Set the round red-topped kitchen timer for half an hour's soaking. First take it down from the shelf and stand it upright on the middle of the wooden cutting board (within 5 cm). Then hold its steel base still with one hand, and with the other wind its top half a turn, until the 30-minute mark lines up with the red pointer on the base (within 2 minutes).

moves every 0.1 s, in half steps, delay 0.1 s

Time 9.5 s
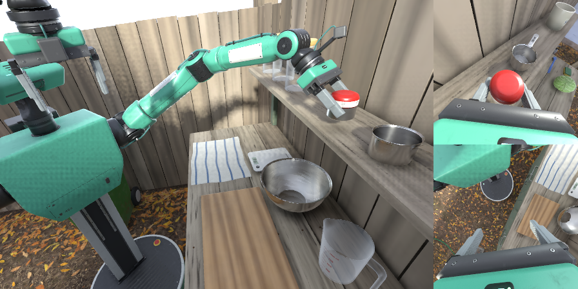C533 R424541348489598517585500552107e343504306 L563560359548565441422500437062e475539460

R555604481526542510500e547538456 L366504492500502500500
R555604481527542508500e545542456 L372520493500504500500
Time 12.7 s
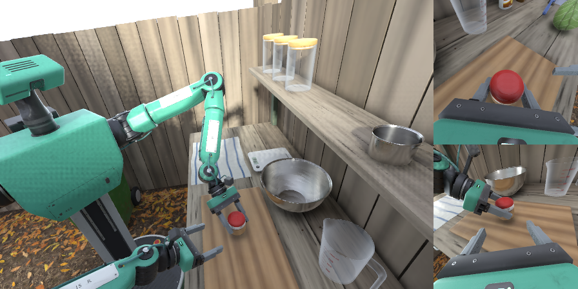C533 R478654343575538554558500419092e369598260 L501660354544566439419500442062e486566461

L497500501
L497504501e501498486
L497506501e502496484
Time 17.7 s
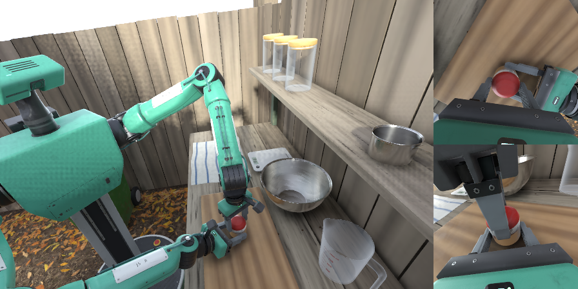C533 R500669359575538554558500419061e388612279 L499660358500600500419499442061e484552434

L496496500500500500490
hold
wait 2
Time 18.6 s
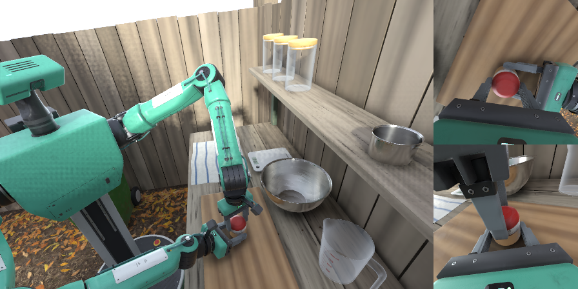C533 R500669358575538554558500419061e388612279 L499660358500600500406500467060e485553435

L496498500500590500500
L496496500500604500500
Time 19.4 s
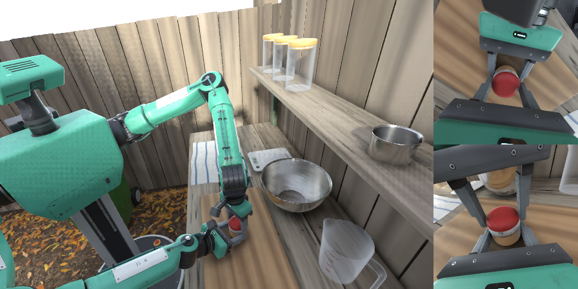C533 R500669359575538554558500419061e388611279 L499660358500600500467500594060e488562440

L496496500499610502500
L496496500500612500500
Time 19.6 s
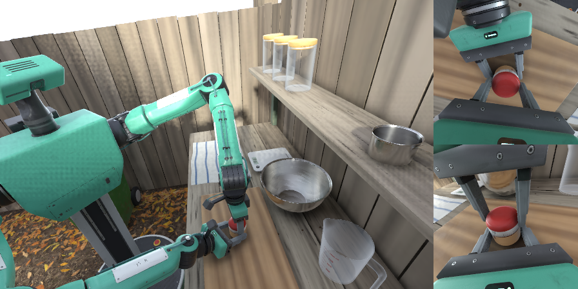C533 R500669359575538554558500419061e388611279 L499660358500600500498500600060e488563441

L496496500500606500500e503508499
L496498500499600502500
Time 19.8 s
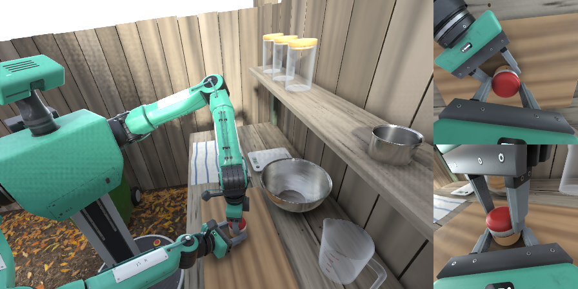C533 R500669359575538554558500419061e388612279 L499660358500600500545500590060e489564442

L496496500499588502500e500502494
L496496500500570500500
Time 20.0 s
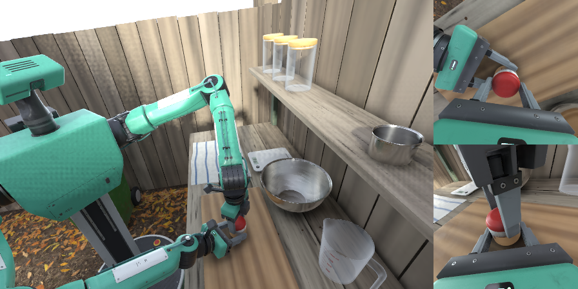C533 R500669359575538554558500419061e388611279 L499660358500600500565500576060e489564442

L496496500500548500500
L496496500499532502500
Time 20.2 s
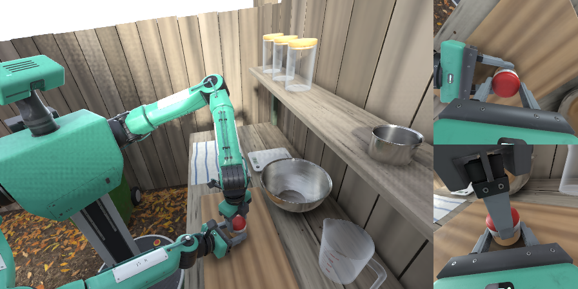C533 R500669359575538554558500419061e388612279 L499660358500600500580500561060e489564442

L496496500499516502500
hold
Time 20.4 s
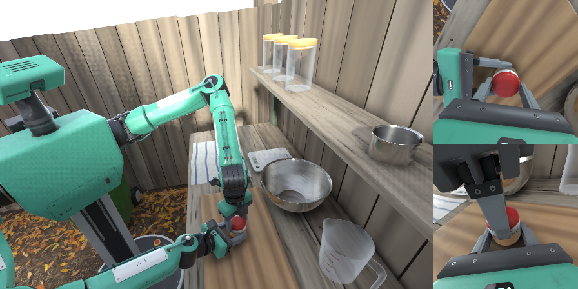C533 R500669359575538554558500419061e388611279 L499660358500600499582500557060e489565442

hold
R498498499501500498524 L496496500500500500517
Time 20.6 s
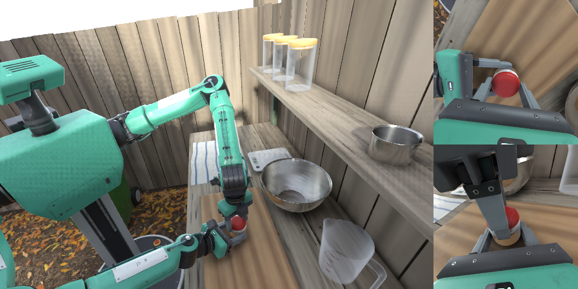C533 R500669359575538554558500419061e388611279 L499660358500600500582500557060e489565442

hold
hold
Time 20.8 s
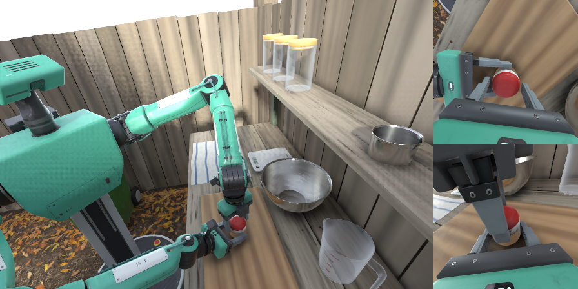C533 R500669358576537554558500419085e388612279 L498659358500600500582500557077e489564442

R497496501
R496496500
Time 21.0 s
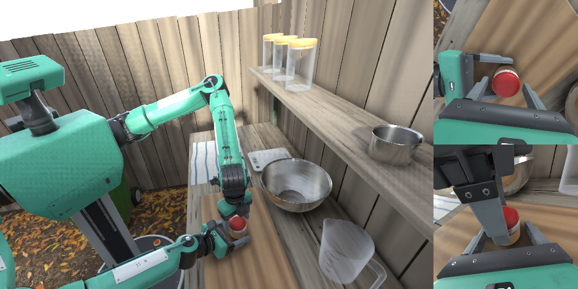C533 R500669358576537554558500419085e388612279 L499659358500600499582500557077e489564442

R493496497 L497494501
R488494493 L496488500
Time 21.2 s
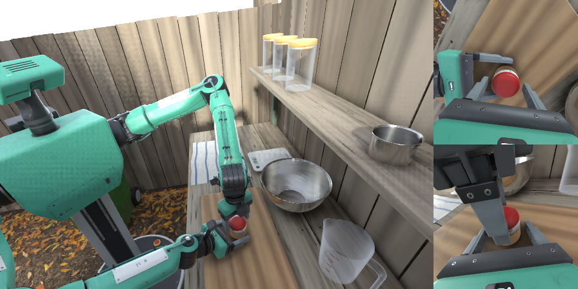C533 R499669358576537554558500419085e388612279 L499659358500600499582500557077e489564442

R479490488 L496478499
R469488481500500500503 L498468499
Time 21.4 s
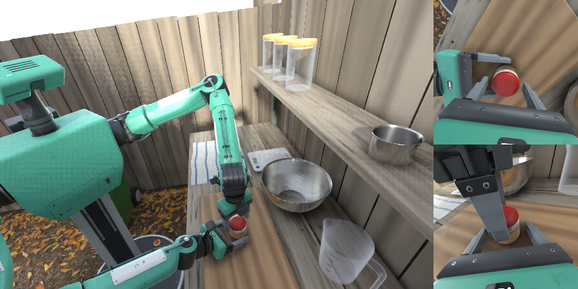C533 R497668357576537554558500419085e386612277 L499657358500600499582500557077e488564443

R459484473 L498458499
R450478468500500500504 L496448499500500500509
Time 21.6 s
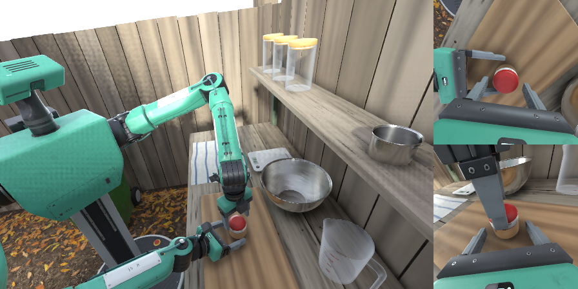C533 R494667354576538554558500418088e383610273 L499653358500600499582500557077e488562444

R444468463 L496438500
R440462461500500500504 L497434501502500501507
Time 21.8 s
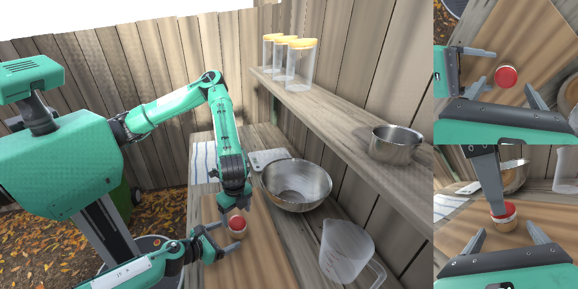C533 R487663349576538553558500418096e379607268 L498645358500600500582500557094e487559445

R444460463 L497438501
R450462468500500500503 L498444499500500500505
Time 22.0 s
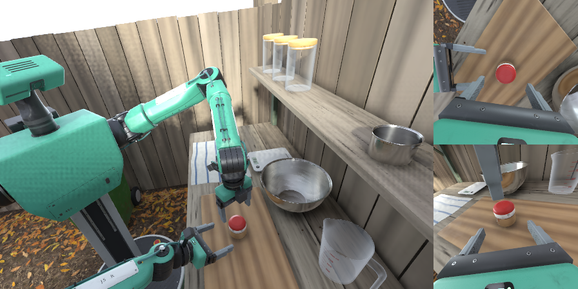C533 R482659346576538553558500418096e374603263 L498640358500600500582500557094e486556446

R463468475 L498454499
R469474481 L497464501
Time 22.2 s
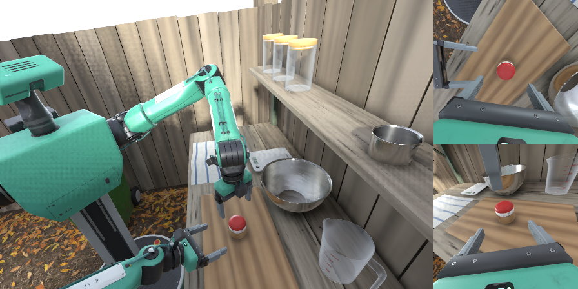C533 R478655343576538553557500418099e370599260 L498635358500600500582501557099e485555447

R477484487 L498474499
R486490492 L498484499
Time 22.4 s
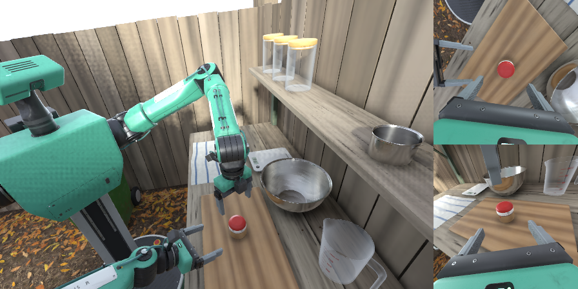C533 R476654342576538553558500418099e368598258 L499632358500600500582500557099e485554447

R493494495
hold
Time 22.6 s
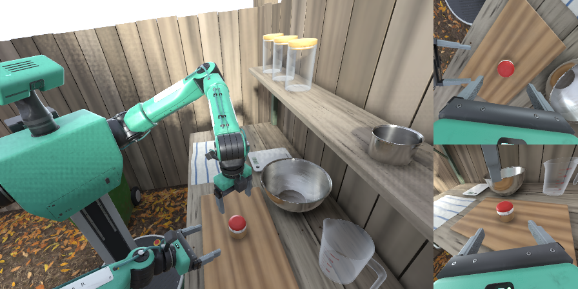C533 R475654341576538553558500418099e367597258 L499632358500600500582500557099e484553447

hold
hold
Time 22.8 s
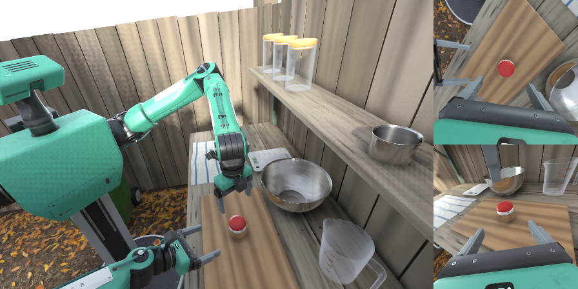C533 R475654341576538553558500418099e367597258 L499632358500600500582500557099e484553447

hold
hold
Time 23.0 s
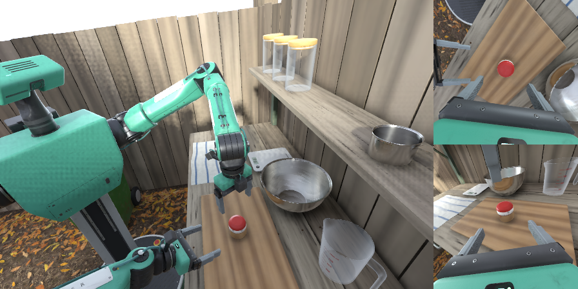C533 R475654341576538553558500418099e367597258 L499632358500600500582500557099e484553447

hold
hold
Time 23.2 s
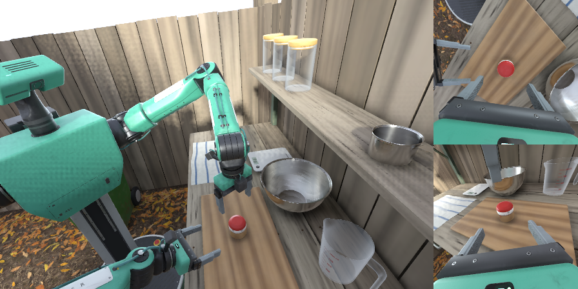C533 R475654341576538553558500418099e367597258 L499632358500600500582500557099e484553447

hold
hold
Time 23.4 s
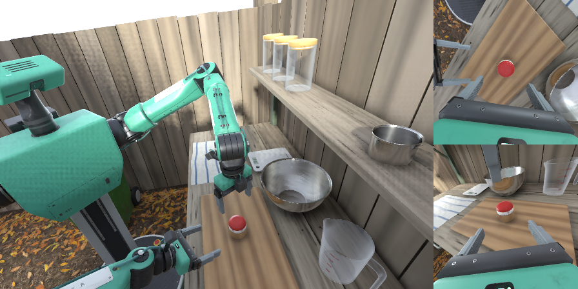C533 R475654341576538553558500418099e367597258 L499632358500600500582500557099e484553447

hold
hold
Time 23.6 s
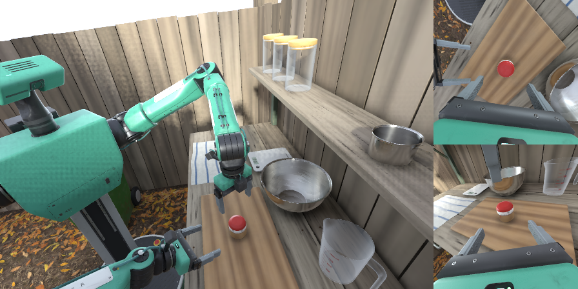C533 R475654341576538553558500418099e367597258 L499632358500600500582500557099e484553447

hold
hold
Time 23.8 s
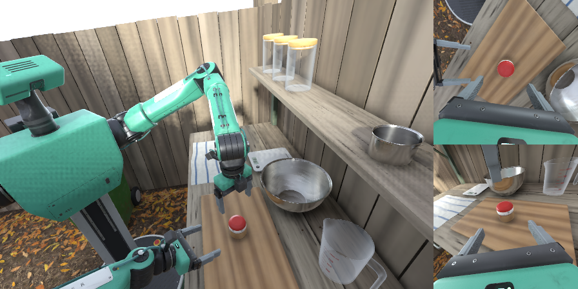C533 R475654341576538553558500418099e367597258 L499632358500600500582500557099e484553447

hold
hold
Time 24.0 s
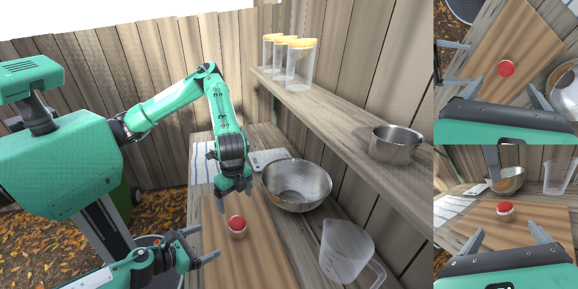C533 R475654341576538553558500418099e367597258 L499632358500600500582500557099e484553447

done
